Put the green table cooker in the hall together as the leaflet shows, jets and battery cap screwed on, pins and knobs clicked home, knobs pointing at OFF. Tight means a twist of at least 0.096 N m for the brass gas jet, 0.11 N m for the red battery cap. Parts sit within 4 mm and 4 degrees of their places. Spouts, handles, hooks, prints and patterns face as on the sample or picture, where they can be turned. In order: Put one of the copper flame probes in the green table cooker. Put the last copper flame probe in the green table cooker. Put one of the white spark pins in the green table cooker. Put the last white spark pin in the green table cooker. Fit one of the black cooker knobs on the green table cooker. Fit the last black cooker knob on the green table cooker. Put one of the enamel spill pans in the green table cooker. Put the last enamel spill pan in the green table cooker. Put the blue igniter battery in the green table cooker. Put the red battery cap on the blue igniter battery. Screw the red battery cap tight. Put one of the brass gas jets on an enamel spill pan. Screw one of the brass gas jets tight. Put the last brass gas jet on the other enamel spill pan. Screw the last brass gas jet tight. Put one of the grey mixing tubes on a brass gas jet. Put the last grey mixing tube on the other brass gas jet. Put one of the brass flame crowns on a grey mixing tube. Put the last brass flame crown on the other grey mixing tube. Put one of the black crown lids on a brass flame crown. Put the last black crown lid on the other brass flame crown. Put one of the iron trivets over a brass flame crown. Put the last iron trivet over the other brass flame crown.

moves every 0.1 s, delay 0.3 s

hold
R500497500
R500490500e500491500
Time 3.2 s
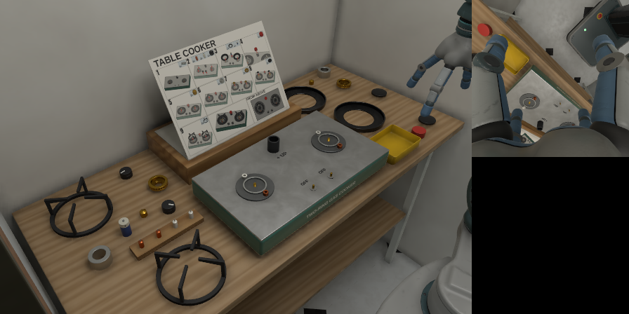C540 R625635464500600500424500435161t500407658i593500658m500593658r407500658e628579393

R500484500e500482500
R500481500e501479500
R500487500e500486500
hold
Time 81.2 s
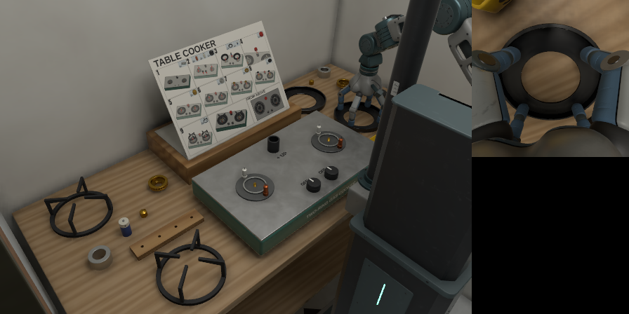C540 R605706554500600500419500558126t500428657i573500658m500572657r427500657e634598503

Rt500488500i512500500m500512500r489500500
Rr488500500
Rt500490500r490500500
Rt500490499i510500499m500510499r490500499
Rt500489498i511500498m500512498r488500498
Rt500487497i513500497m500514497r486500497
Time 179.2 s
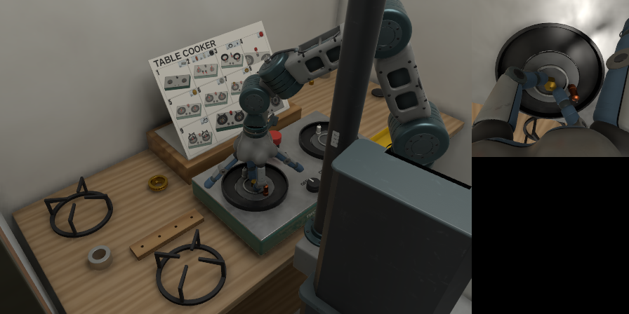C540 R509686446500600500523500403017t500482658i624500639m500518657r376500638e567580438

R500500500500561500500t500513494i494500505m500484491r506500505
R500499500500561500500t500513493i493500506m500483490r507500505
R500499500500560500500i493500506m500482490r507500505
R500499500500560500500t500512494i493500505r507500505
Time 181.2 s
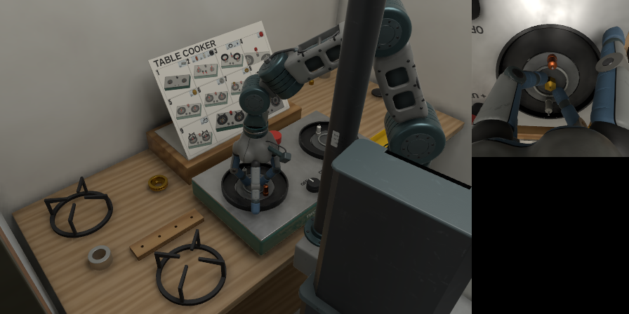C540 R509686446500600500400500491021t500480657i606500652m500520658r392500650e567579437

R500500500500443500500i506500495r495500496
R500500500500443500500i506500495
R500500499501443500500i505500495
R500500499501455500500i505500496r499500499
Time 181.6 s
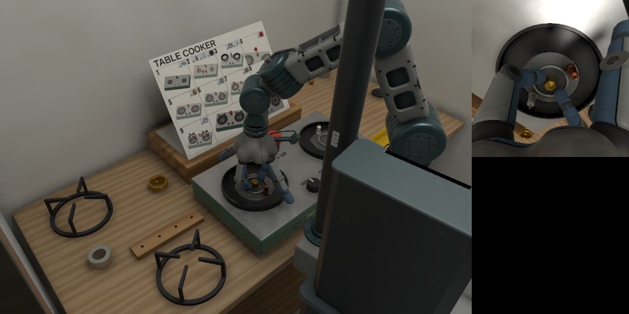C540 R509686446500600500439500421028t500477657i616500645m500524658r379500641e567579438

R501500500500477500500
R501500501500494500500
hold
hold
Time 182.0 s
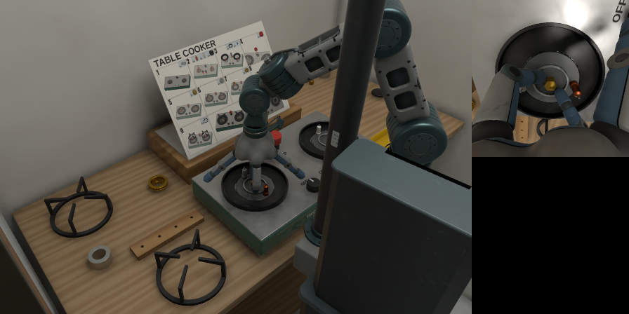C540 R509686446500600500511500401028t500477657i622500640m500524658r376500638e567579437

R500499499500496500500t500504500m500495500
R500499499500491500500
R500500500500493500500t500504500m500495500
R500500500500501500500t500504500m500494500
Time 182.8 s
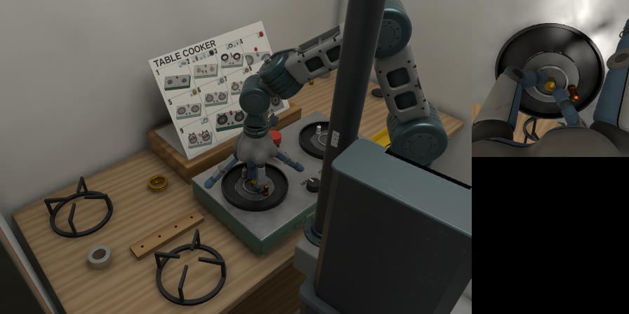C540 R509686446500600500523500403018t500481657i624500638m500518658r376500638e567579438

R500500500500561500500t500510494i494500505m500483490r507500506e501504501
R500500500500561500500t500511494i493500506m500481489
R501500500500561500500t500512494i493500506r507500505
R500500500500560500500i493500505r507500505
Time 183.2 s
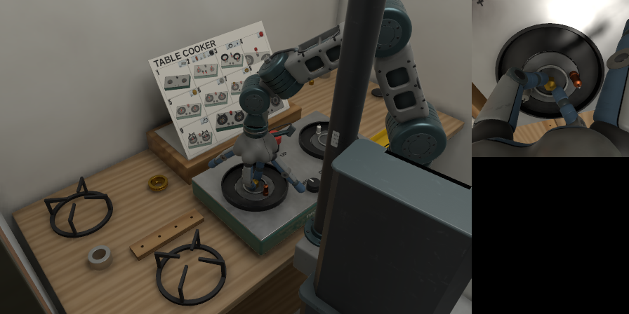C540 R509686446500600500461500408015t500483658i624500638m500517658r376500638e567579437

R500499500500560500500i493500505r507500505
R501499500500557501500i493500505r507500505
R500500500499537501500i493500505r507500505
R500499500499514500500i493500505r507500504
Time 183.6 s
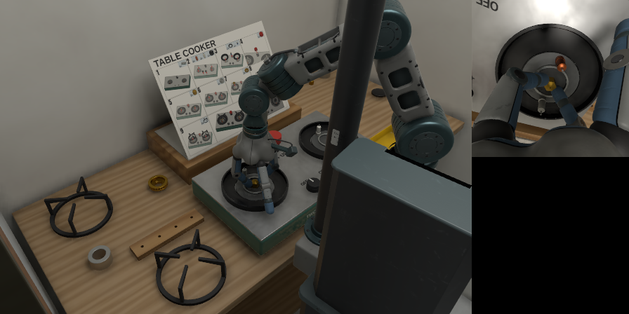C540 R509687446500600501402500482013t500484657i616500645m500515657r385500645e567580438

R500499500500502500500i493500504r507500504
Ri497500502r507500504
Rr507500504
R500499500500499500500t500506497m500491495r502500501
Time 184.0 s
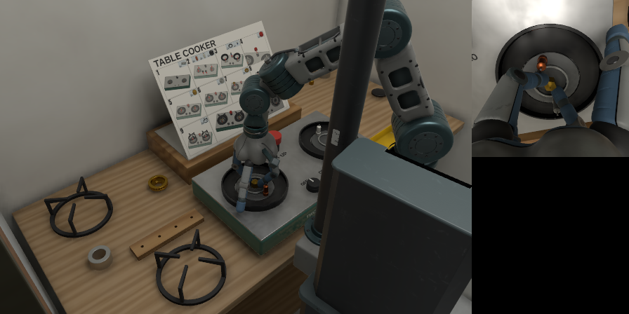C540 R509687446500600500407500536013t500484657i608500651m500515657r393500651e567580438

R500499500500497500500t500499500i501500499m500499500r496500498
R500499500500484500500t500498500m500502500
R500500500500464500500t500496500m500504500
R500500500500449500500t500494500i506500496m500507500r493500496
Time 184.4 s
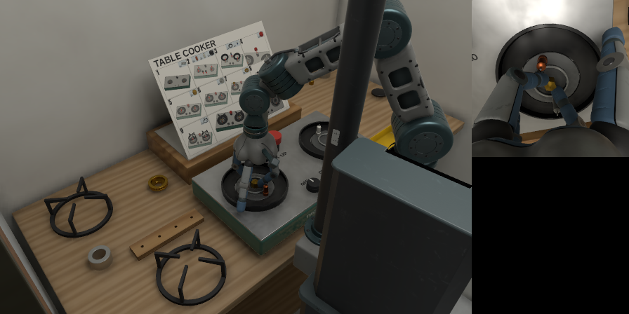C540 R509687446500600500406500535013t500484657i605500653m500516657r400500655e567580438

R500500500500443500500t500493500i512500492r488500492
R500500500500442500500t500497501i514500490r487500491
R501500500500443500500i512500491r489500491
R501500500500443500500t500501500i508500493r491500492
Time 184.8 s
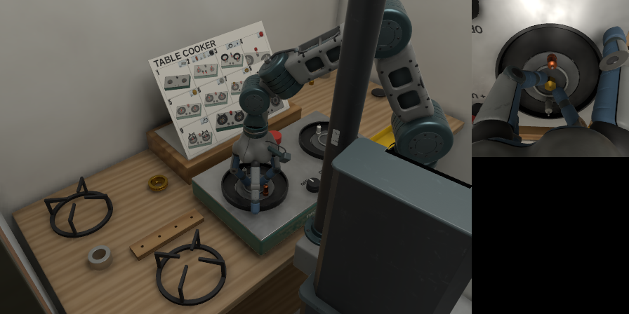C540 R509686446500600500400500492021t500479657i606500651m500519658r395500652e567580438

R500500500501443500500r493500494
R500500500501443500500i503500497
R500500499500443500500
R500500500500455500500
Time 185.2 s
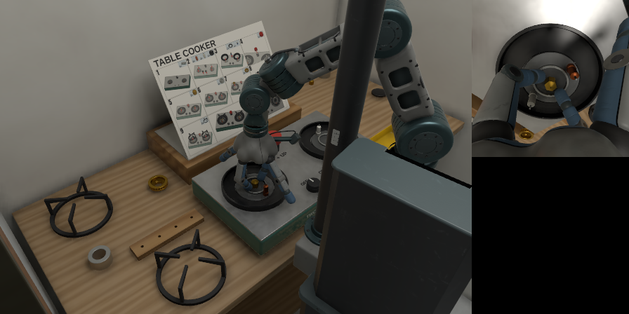C540 R509686446500600500439499421029t500476658i621500641m500524658r381500642e567580438

R500500500500477500500i501500499
hold
hold
hold
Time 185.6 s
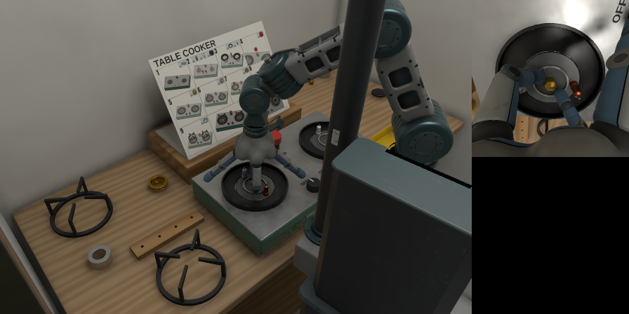C540 R509687446500600500511500401028t500476657i623500639m500524658r376500638e567580438

R500500500501495500500t500504500m500494499
R500500500501491500500
R500499500500493500500t500504500m500494500
R501499500500502500500t500505500m500495500
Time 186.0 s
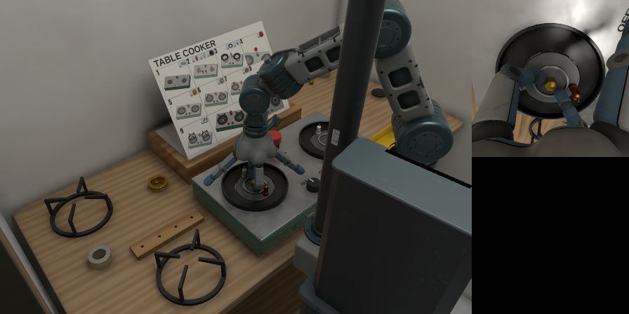C540 R509687446500600500516500401028t500476657i624500638m500524658r376500638e567580438

R501500500500524500500m500495500
R500500500500546500500t500505500m500500499
R499500500500558500500t500502499m500496498
R500500500500561500500t500506497i498500502m500489495r503500503
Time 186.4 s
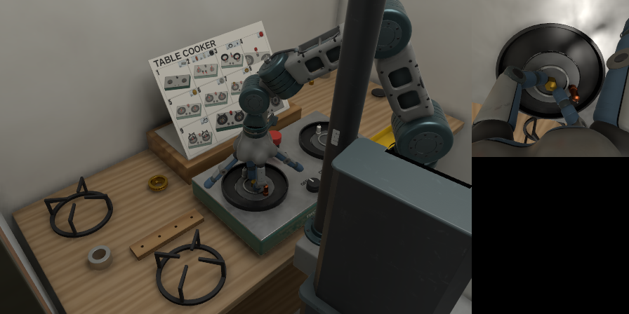C540 R509686446500600500523500403018t500481657i624500638m500518658r376500638e567580438

R500500500500561500500t500509495i495500505m500481491r507500506
R500500500500561501500t500511494i493500506m500480490
R500500500500561501500t500511494i493500506r507500505
R500500500500560500500i493500506r507500505
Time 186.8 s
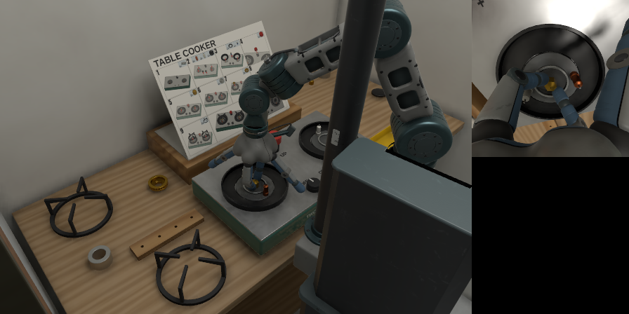C540 R509686446500600500451500413015t500483657i624500638m500517658r377500639e567580438

R500500500499560500500i493500505r507500505
R500500500499557500500i494500504r507500505
R500500500500537500500i495500503r507500505
R500500500500514500500i493500504r507500504
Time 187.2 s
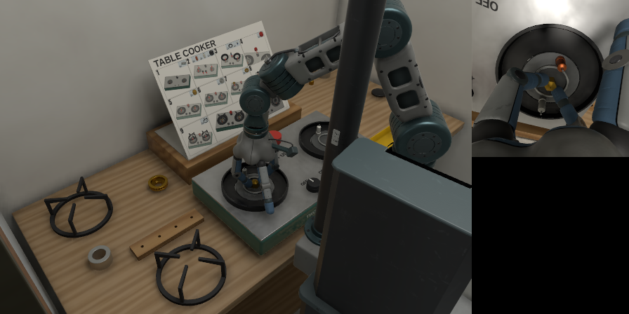C540 R509687446500600501402500482013t500484657i616500645m500516657r385500645e567579438

Ri493500504r507500504
Ri493500504r506500503
Ri493500504r506500503
R500499500500499500500t500506497i498500501m500491495r502500501
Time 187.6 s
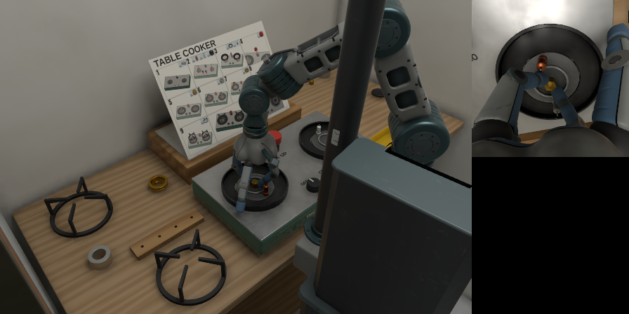C540 R509687446500600500407500536013t500484657i609500650m500515657r393500651e567579438

R500499500500497500500t500500501i503500498m500501500r497500498
R500500500500487500500t500498500i505500497m500502500r496500498
R500500500500470500500t500496500m500504500
R500500500500458500500t500494499i507500496m500507499r493500496
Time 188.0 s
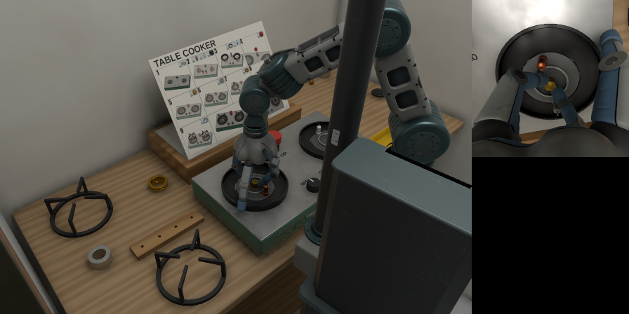C540 R509687446500600500406500535013t500484657i601500654m500516657r399500654e567579438

R500500500500454500500t500494500i512500492m500506500r488500492
R500500500500453500500t500497500i513500491r486500490
R500500500500453500500i512500491r488500491
R500500500500463500500i508500493r491500493
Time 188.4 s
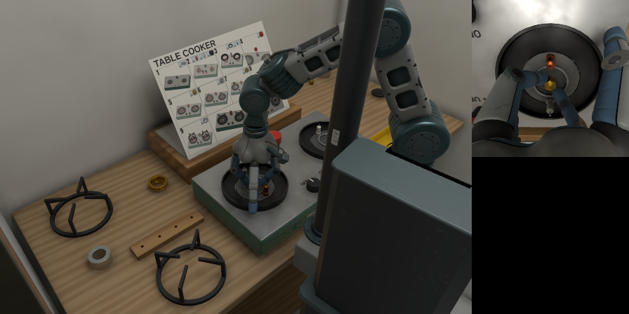C540 R509687446500600500400500499021t500479657i607500651m500520657r395500652e567579438

R500500499501481500500i505500495r494500495
Ri503500497r496500497
hold
hold
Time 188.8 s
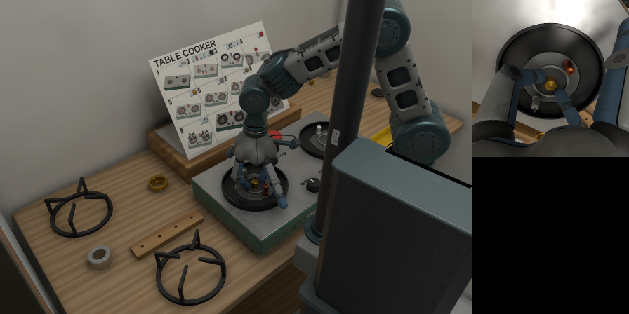C540 R508687446500600500420500440028t500476657i621500641m500524657r380500642e567579438

R500500500500492500500t500504500m500495500r499500499
R500500500500485500500
R501500500500489500500t500504500m500495500
R501500500500496500500t500504500m500495500
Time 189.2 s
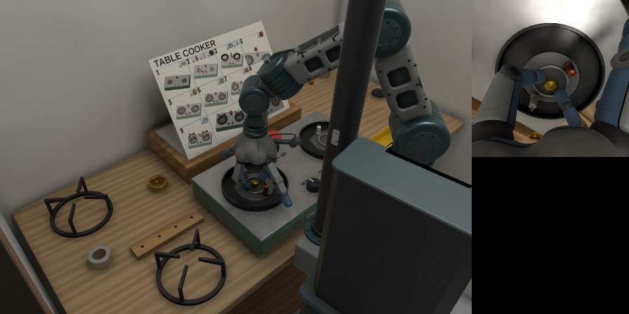C540 R508687446500600500423500437028t500476657i623500639m500523657r376500638e567579438

Rt500504500m500495500
R500500500500504500500t500504500m500495500
R500500500500523500500t500503498m500495497
R500500500500543500500t500510494i496500504m500483490r503500503
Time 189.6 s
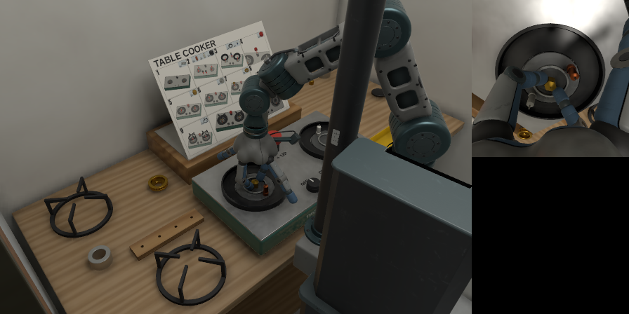C540 R509687446500600500433500426018t500481657i623500638m500518657r376500638e567579438

R500500500500554500500t500518489i494500505m500472481r506500505
R500499500500553500500t500520488i493500506m500469479r507500506
R500499500500542500500i493500505r507500506
R500499500500529500500i493500505r507500505
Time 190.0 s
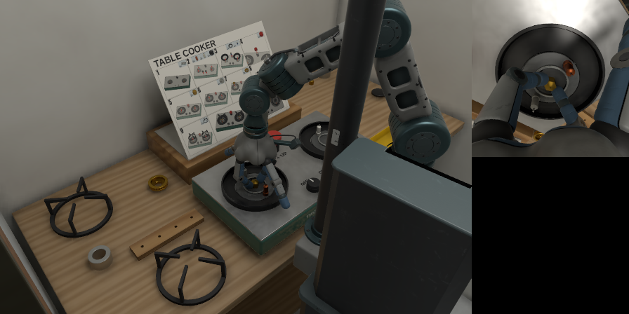C540 R509687446500600500413500450014t500483657i623500639m500516657r376500638e567579438

R500499500500515500500i493500505r507500505
Ri493500505r507500505
Ri493500505r507500505
Ri493500504r507500505
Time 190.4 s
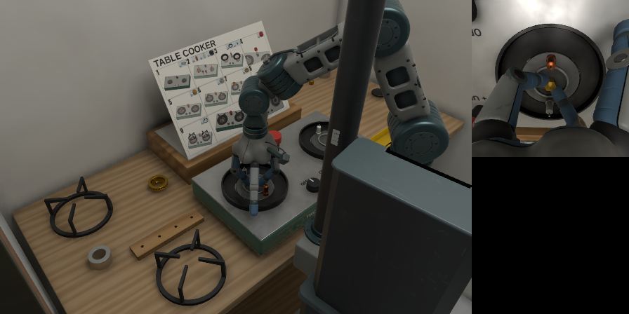C540 R509687446500600501400500509012t500484656i615500646m500515657r384500645e566579438

Ri493500504
hold
Ri494500503r499500499
R500498500r497500498
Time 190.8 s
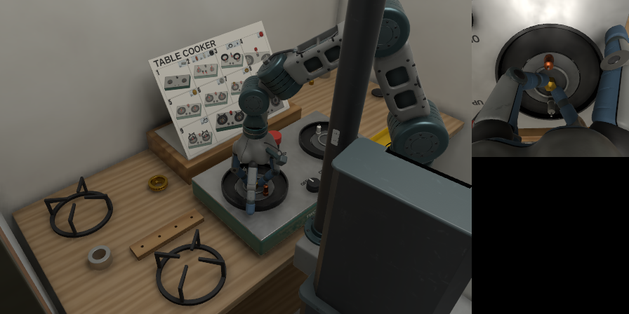C540 R509687446500600501401500513012t500484656i607500651m500515657r392500651e566579438

hold
Ri497500501r501500500
hold
hold
R500498500500494500500t500510495i501500500m500484491r499500500
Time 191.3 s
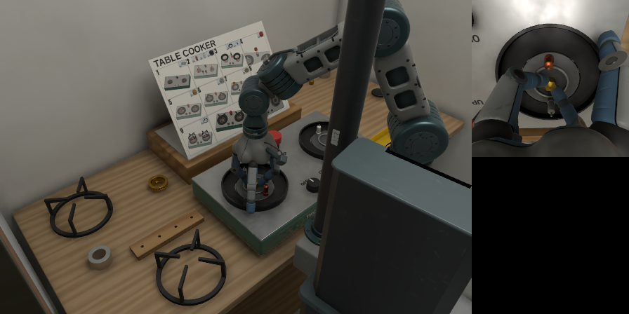C540 R509687446500600500401500513012t500484656i598500655m500515657r394500652e566579438

R500498500500489500500t500501500m500501500r498500499
R500498500500491500500t500498500m500502500
Rt500496500m500504500
Rt500494500i507500496m500506500r496500497
R500498500t500493500i515500491m500506500r491500493
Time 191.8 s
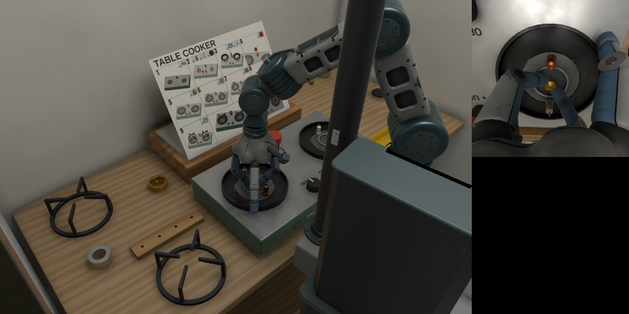C540 R509687446500600500400500503015t500483657i599500655m500517657r393500651e566579438

R500488500t500496500i520500487
R500478500t500499500i516500489r493500495
R501473499t500501501i512500491r491500492
R501476499i507500494r492500493
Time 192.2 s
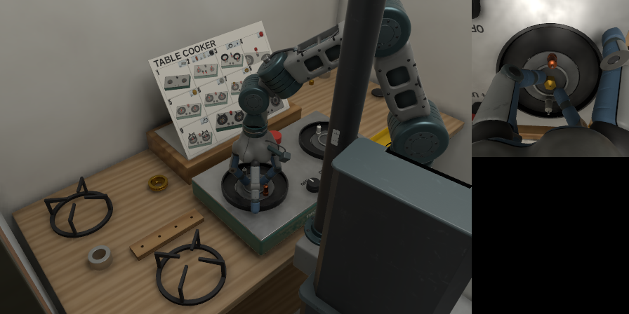C540 R508686446500600500400500501027t500476657i607500651m500522657r388500648e567579438

R500485500
R500494500i502500498
hold
Rr499500499
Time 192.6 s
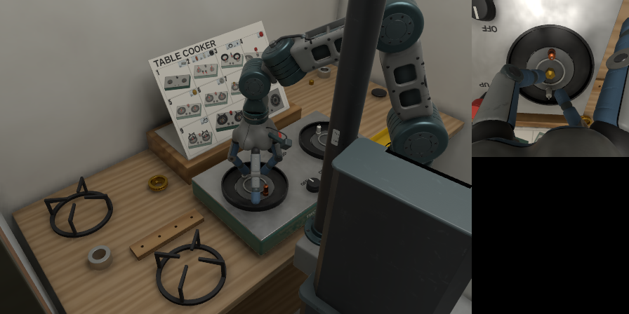C540 R508675446500600501400500502028t500476658i622500640m500524657r378500640e571577437

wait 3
R500501500
Rt500499500
hold
hold
Rt500497501i499500501m500504502r501500501
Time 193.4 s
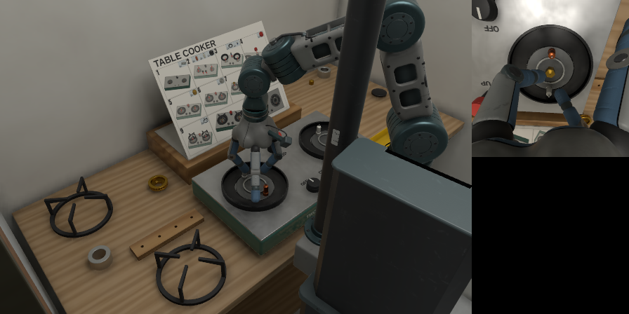C540 R508675446500600501400500502028t500476658i623500639m500524657r376500638e572576437

Rt500480506i492500507m500520506r508500507
Rt500456506i481500513m500545506r519500514
Rt500441500i474500516m500560500r526500517
Rt500451494i477500513m500553495r524500513
Rm500533493
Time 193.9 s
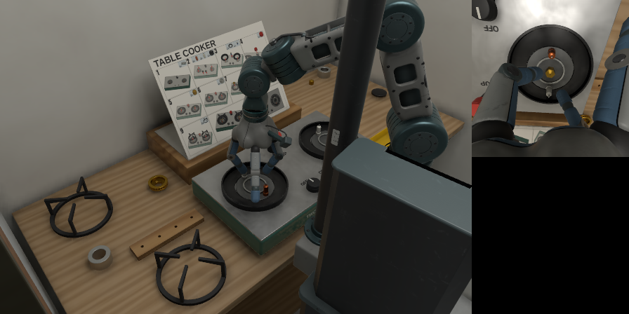C540 R508675446500600500400500502050t500464662i620500642m500533661r380500642e571576437

Rt500489496
hold
hold
R500499503t500512500i487500500m500489500r513500500
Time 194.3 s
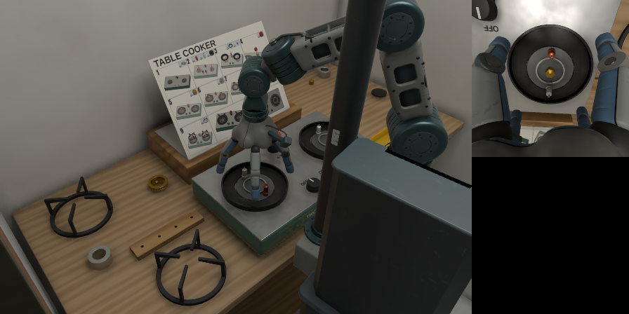C540 R508675446500600500400500502161t500409658i595500657m500591659r405500657e571576437

R499497506t500512500m500488500
R499495509t500511500i489500500m500489500r512500500
R498494512500499501500t500510499i490500499m500490499r511500499
R497492515t500511500i489500500m500489500r512500500
R497491517t500511500i489500500m500489500r512500500
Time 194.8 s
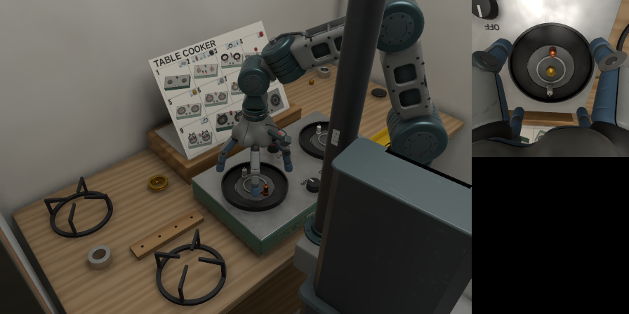C540 R508675448500600500400500502150t500416658i585500658m500585658r416500658e571576437

R496489520501500500500t500512500i488500500m500488500r513500500
R496488522t500511500i488500500m500489500r512500500
R495487523501499501500t500511500i489500500m500489500r512500500
R495488523t500512500i488500500m500489500r512500500
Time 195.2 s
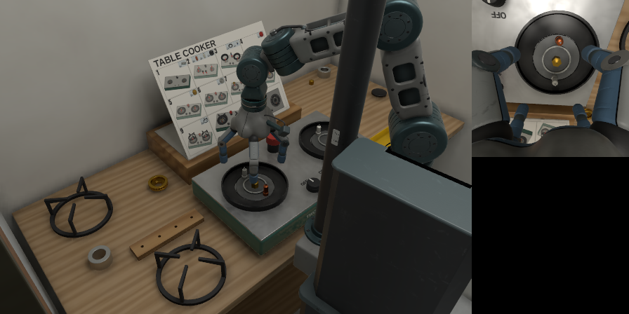C540 R507672452499600500400499501129t500427658i575500658m500575658r427500657e572577439

R496488523t500512500i488500500m500489500r512500500
R496488523501499500500t500512500i488500500m500488500r512500500
R495488523t500512500i488500500m500488500r512500500
R495487523t500513500i488500500m500488500r512500500
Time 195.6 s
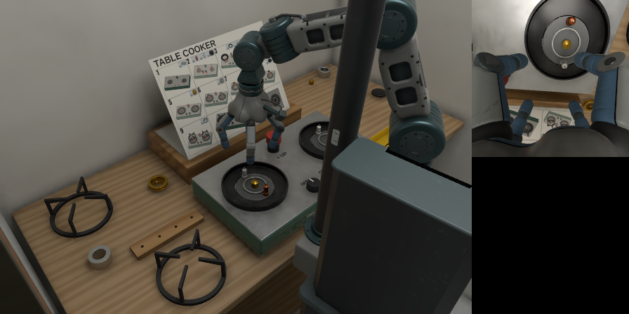C540 R505666463499600501400499500099t500443658i560500658m500561658r443500657e571577441

R495487524501500501500t500513500i487500500m500487500r512500500
R496488524502499501500t500513500i487500500m500487500r512500500
R496488523t500513500i487500500m500487500r512500500
R495488523t500506500i487500500m500487500r512500500
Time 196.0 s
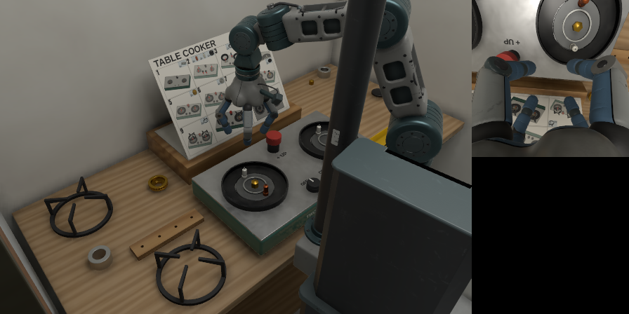C540 R503661473499600502400499499070t500458658i546500658m500547658r456500658e569578444

R496488523t500506500i492500500m500488500r505500500
R496488522501499501500i494500500m500494500r505500500
R496489520t500504498i496500498m500496498r504500498
R497491517t500509496i487500495m500488495r514500495
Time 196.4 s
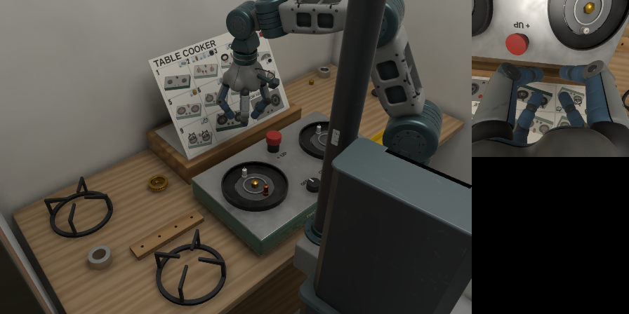C540 R502656483498600503400498498040t500473658i531500658m500532658r470500658e566580447

R497492514501500500500t500499500i498500500m500498500r502500500
R498494512t500498501m500501501
R498495509
R499497506
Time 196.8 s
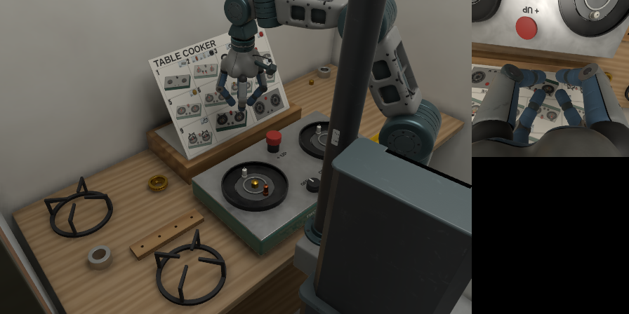C540 R500652491497600504400497497026t500478656i523500656m500523656r477500656e563581451

R499498503
hold
R500500500
hold
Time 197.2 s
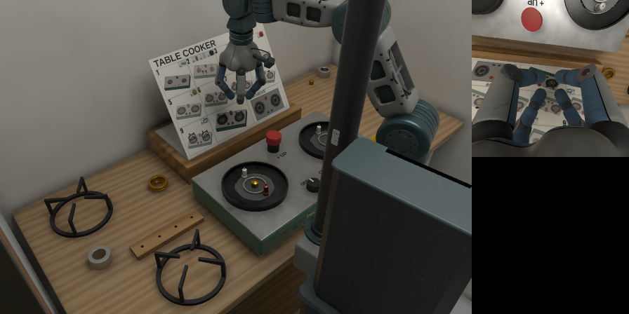C540 R499650495497600504400497497028t500477657i523500657m500524657r477500657e561582452

hold
B503500499
B513500495
B527500489
B540499482
